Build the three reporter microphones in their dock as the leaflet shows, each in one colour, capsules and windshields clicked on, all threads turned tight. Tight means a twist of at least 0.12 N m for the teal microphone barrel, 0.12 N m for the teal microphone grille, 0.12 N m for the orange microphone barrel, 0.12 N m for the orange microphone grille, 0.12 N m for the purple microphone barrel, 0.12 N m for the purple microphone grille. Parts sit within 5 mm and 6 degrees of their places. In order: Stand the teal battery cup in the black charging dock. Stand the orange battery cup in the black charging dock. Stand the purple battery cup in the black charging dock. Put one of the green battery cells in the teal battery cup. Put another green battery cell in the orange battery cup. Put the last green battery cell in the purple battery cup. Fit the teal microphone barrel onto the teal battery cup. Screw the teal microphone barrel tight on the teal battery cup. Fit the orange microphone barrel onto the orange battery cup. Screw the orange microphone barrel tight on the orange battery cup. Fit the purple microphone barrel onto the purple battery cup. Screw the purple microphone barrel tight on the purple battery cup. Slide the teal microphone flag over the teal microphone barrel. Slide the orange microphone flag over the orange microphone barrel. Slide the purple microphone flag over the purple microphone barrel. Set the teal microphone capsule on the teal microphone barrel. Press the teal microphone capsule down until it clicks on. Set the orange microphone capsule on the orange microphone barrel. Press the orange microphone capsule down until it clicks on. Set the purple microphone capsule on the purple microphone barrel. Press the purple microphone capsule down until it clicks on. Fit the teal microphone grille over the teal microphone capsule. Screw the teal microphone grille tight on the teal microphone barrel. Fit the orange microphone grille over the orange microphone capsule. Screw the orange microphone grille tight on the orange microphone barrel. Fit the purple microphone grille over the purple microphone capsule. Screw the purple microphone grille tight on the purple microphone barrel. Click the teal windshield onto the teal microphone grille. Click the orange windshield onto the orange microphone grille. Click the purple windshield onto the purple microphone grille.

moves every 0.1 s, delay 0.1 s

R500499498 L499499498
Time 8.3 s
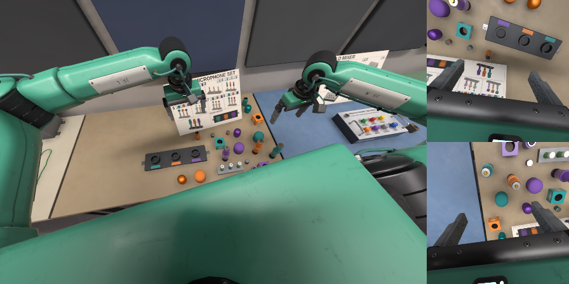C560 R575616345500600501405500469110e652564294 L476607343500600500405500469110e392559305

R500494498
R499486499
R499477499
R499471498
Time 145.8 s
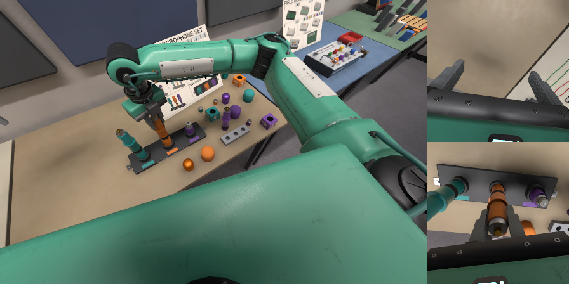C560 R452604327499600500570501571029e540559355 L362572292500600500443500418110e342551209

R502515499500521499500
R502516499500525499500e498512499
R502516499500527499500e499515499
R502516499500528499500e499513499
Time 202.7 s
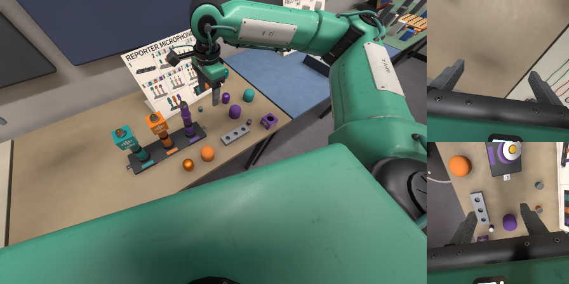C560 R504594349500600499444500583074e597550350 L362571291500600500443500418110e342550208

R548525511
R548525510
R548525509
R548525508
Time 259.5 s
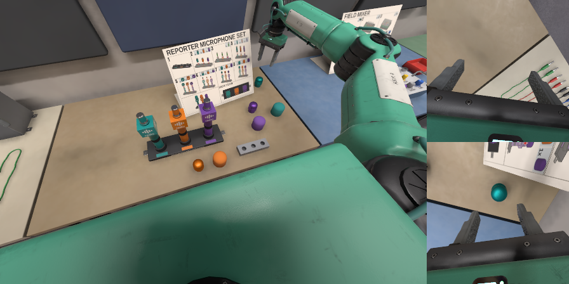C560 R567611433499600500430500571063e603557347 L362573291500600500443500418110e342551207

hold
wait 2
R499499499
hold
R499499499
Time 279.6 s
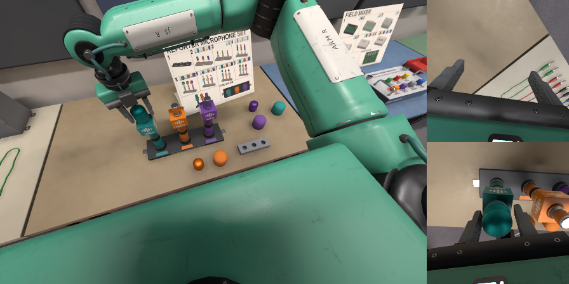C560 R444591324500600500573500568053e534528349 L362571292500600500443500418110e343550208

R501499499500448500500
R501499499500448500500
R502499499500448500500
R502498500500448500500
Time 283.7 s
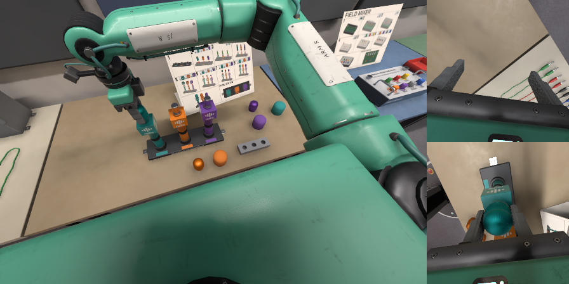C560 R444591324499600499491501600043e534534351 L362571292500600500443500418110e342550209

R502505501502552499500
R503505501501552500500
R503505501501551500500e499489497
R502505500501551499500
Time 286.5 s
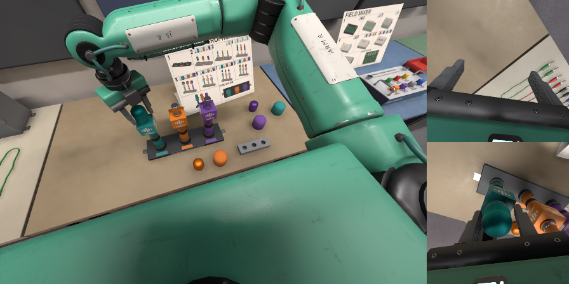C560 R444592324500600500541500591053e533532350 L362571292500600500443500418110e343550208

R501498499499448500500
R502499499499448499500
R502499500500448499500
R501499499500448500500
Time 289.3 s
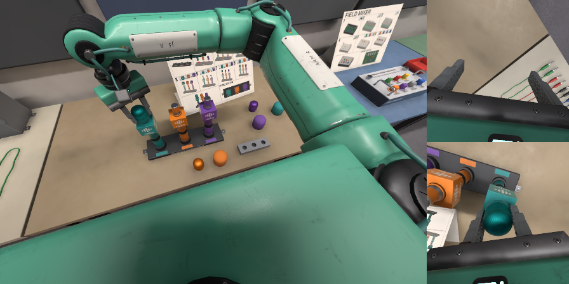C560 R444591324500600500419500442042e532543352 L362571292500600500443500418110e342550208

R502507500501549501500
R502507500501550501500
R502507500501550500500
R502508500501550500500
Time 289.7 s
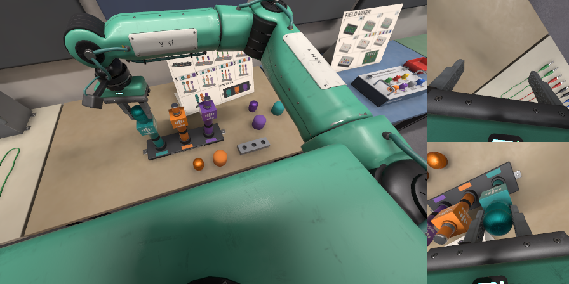C560 R444591324500600500402500520042e532541352 L362571292500600500443500418110e342550209

R502508500501550500500e499496499
R502508500501550500500e500494499
R502509500501550500500
R502509500501550500500
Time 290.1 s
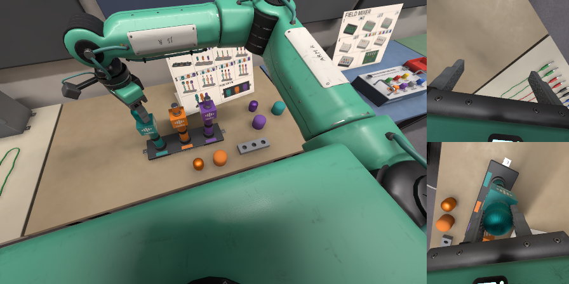C560 R444591324500600499442501582042e533538352 L362571292500600500443500418110e342550209

R502509500501549500500
R502510501501549500500
R502510500501550500500
R502510500502550500500
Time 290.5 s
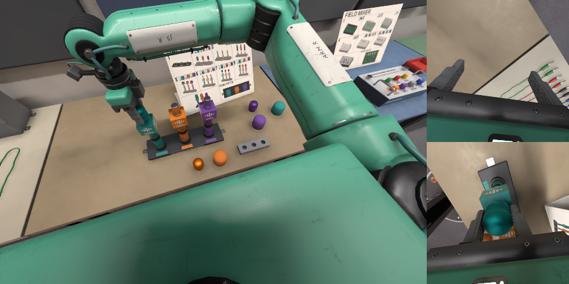C560 R443591324500600499503501600042e533535351 L362571292500600500443500418110e342550209

R502511501501550500500
R503511501501543500500
R503512500501531499500
R502513500501523499500
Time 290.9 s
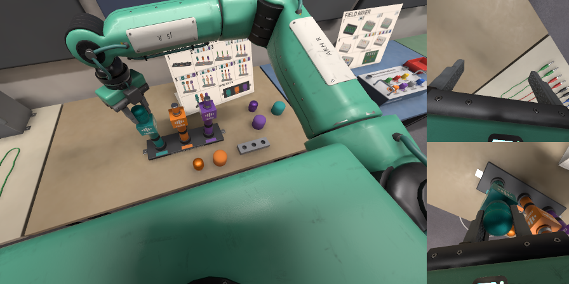C560 R443591325499600499564501577042e533532351 L362571292500600500443500418110e342550209

R502513500501520499500
R503514500501521499500
R503514500501525499500
R503515500500527499500
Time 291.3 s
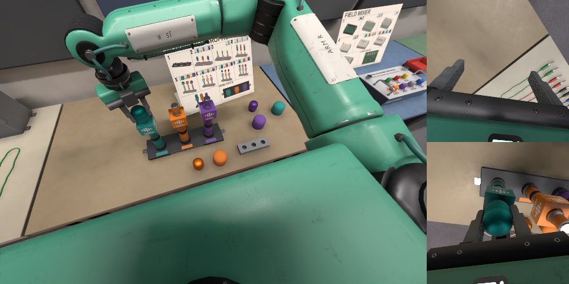C560 R443591325499600500585501552042e533531350 L362571292500600500443500418110e342550209

R503515500500528499500
R502515500500528499500
R502516500500528499500
R502516500500528499500
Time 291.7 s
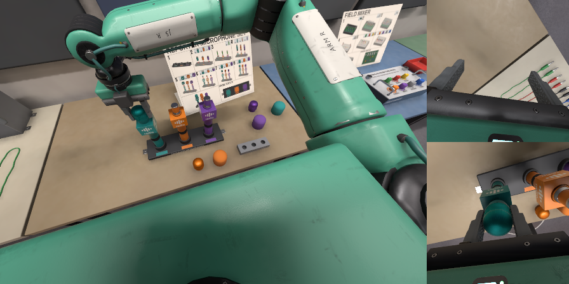C560 R443592325499600500600501508042e533529350 L362571292500600500443500418110e342550209

R503516500500528500500
R502517500501524500500
R500500500500494500500
hold
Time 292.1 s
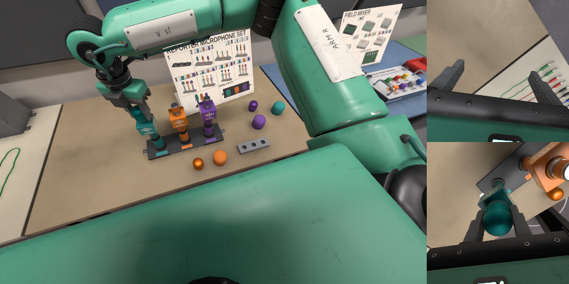C560 R443592325499600500598501481042e533527349 L362571292500600500443500418110e342550209

R501500500
hold
hold
hold
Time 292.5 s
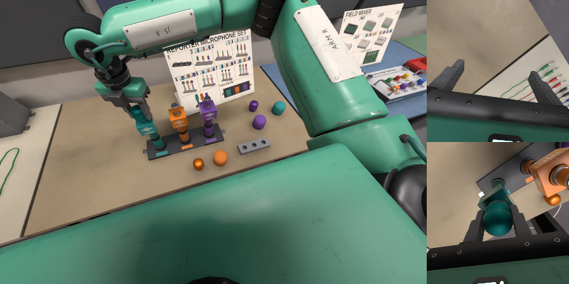C560 R443591324499600500600501493042e533527349 L362571292500600500443500418110e342550208

hold
R501500500500503500500
R501500499500505500500
hold
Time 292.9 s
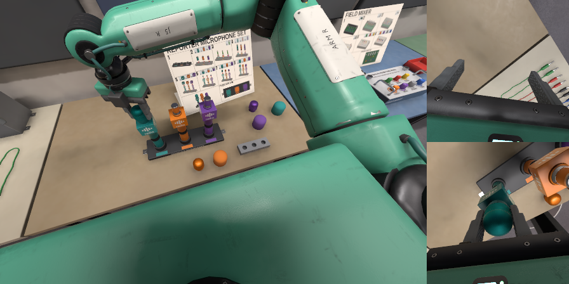C560 R443591324499600500599501490042e534527349 L362571292500600500443500418110e343550208

R502500499500501500522
hold
hold
R501500500
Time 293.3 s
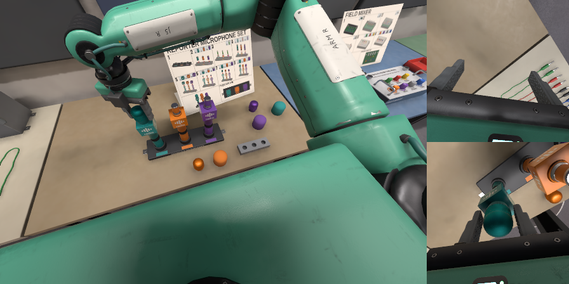C560 R444592324499600500599501488064e534527349 L362571292500600500443500418110e343550208

R501498500
R501489499
R501478498
R502466498500499500500
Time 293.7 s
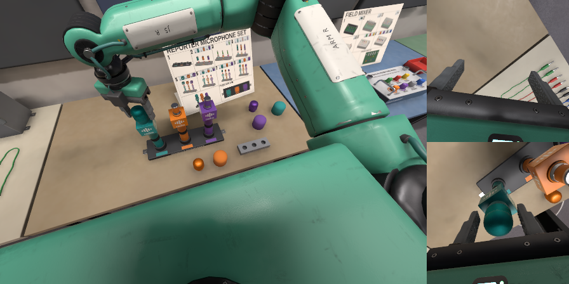C560 R443589324499600500599500488064e534525348 L363571292500600500443500418110e343550208

R503459496500495500500
R508468489500485500500
R513484482500473500500
R519502477500461500500
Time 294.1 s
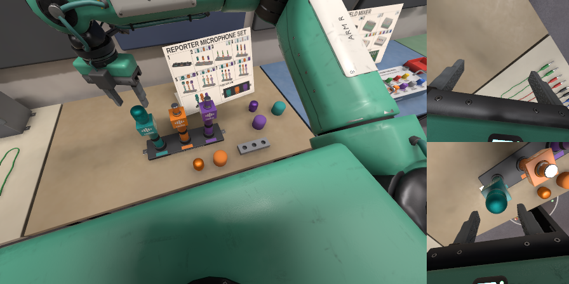C560 R446574320499600500599501511064e536520347 L363571292500600500443500418110e343550208

R523517475500454500500
R525530475500451499500
R526538477500450499500
R527542480499450500500
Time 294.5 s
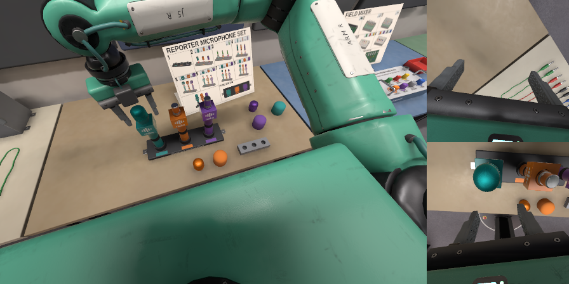C560 R455584311500600500573500568064e540530351 L362571292500600500443500418110e342550208

R529542483499451500500
R531542485500451500500
R532541487500451500500e518528507
R533541490500451499500e520526506
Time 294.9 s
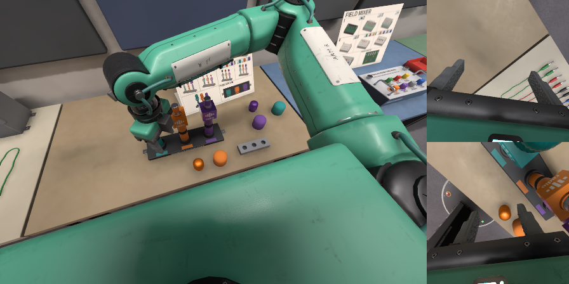C560 R468603304499600500507500600064e547544355 L362571292500600500443500418110e342550208

R534541493500451499500e521525504
R533538496499454500500e525522503
R531533498499459500500 Le500500502
R523524499500470500500
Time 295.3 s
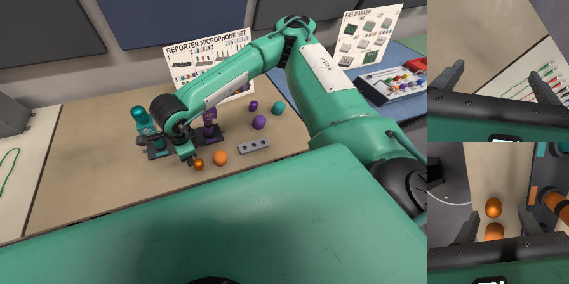C560 R483622302499600500434500575064e557554357 L362572292500600500443500418110e342550208

R514514499500482499500
R506505500500492500500
R503502499500498500500
hold
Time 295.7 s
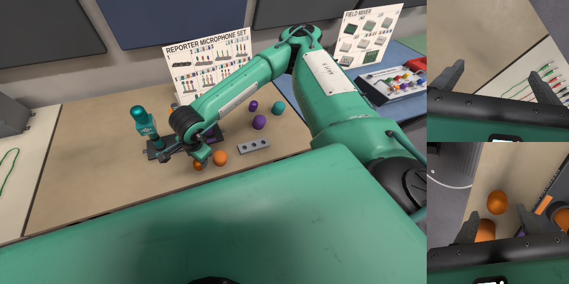C560 R487626302499600500423500563064e561556357 L362571292500600500443500418110e342550208

hold
R501504500
R501511500
R502517499
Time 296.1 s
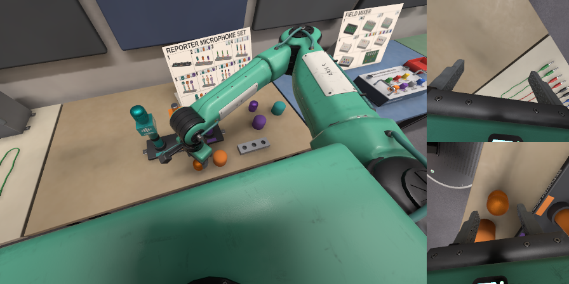C560 R487628302499600500423500563064e560557357 L362571292500600500443500418110e342550208

R502521499
R501522500
R501521500
R501515499501500500500
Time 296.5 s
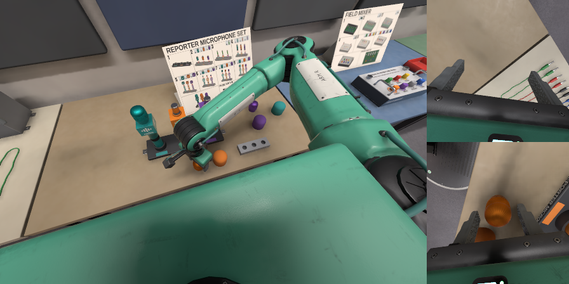C560 R487638302500600500423500564064e560564356 L362571292500600500443500418110e342550208

R501508499
R501503500
hold
hold
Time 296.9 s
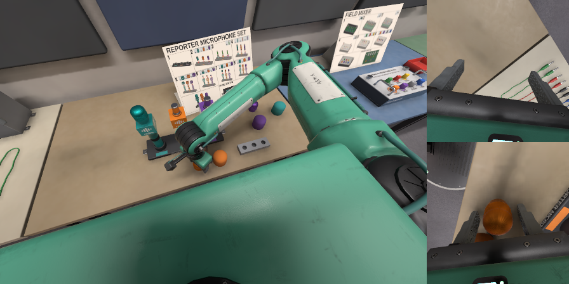C560 R487640302500600500423500564064e560565356 L362571292500600500443500418110e342550208

R501499499500500500469
hold
hold
hold
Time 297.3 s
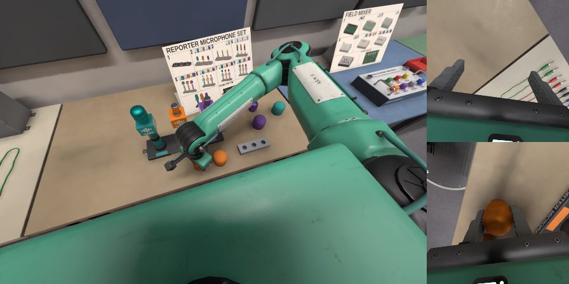C560 R487640302500600500423500564042e559565356 L362571292500600500443500418110e342550208

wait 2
R501490500500499500500
R500479501500497500500e499482501
R497465505500491500500
R495455509499484500500
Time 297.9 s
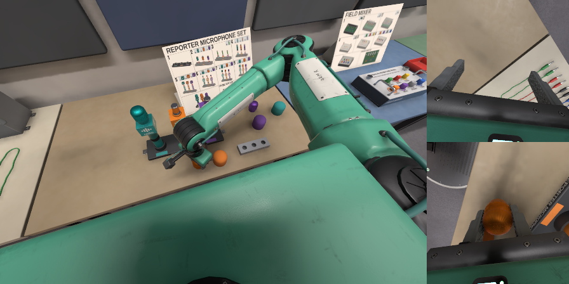C560 R486629304500600500417500555042e559558357 L362571292500600500443500418110e342550208

R493451513499479500500
R493451515500477500500
R492451516500475500500
R492451516500475500500
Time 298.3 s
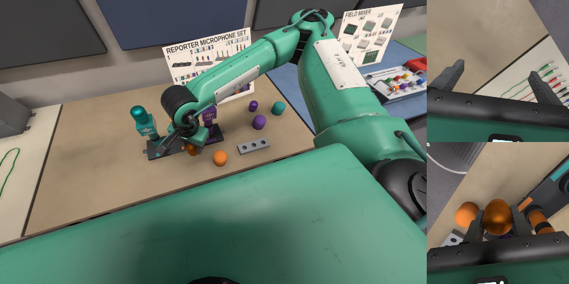C560 R482608310500600500402500522042e562544356 L362571292500600500443500418110e342550208

R492452516499475500500
R492452516499474500500
R491452517500472500500e500479496
R491454519500470500500e498481496
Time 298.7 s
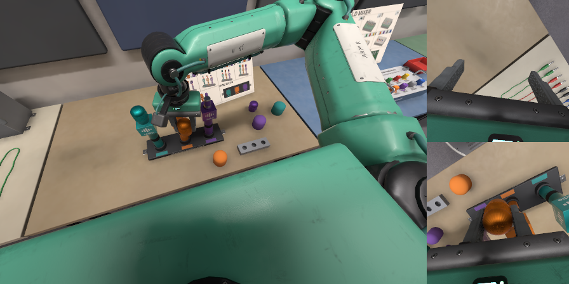C560 R478589317500600500401500487042e564535355 L362571292500600500443500418110e342550208

R489463522500466500500e495491498
R488474524500462500500e492499500
R488487524500461500500e490505501
R489497523501464500500
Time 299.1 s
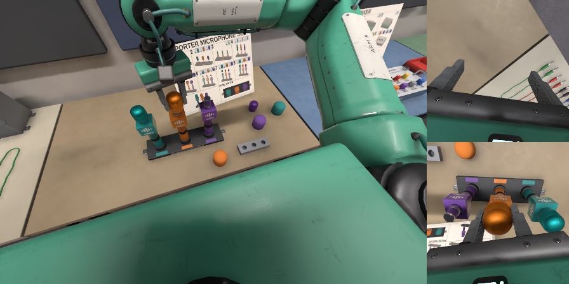C560 R473577328500600499422500437042e561533354 L362571292500600500443500418110e342550208

R493501517501474501500
R496501510500484501500
R499500504500492500500
hold
